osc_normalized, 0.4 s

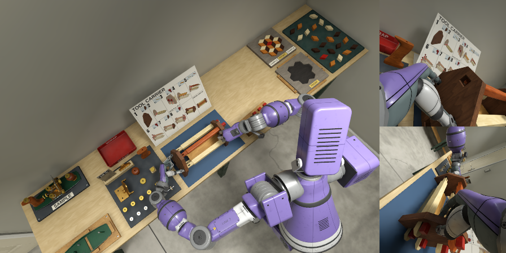R 434 187 130, 49 12 -86, -22 98 1, 13, tips 16 35 124, 23 63 124, 4 63 123, -10 40 66. L 408 478 84, 22 -91 -36, -97 -24 -1, 64, tips 15 8 124, 15 -100 126, 6 -43 74, -10 -40 66. Base. Camera 78 443 1349, 36 -8 -93, -39 -92 -8

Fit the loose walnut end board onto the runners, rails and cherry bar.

[0.000, 0.000, 0.000, 0.000, 0.000, 0.000, 1.00, 0.000, 0.000, 0.000, 0.000, 0.000, 0.000, 0.000, 0.000, 0.000, 0.000, 0.000, 0.000, -0.016, 0.086, 0.003, 0.000, 0.000, 0.000, -0.51, 0.002, 0.007, 0.005, -0.003, -0.016, -0.005, 0.000, 0.000, 0.000, 0.000, 0.000, 0.000, 0.000, 0.000, 0.000]
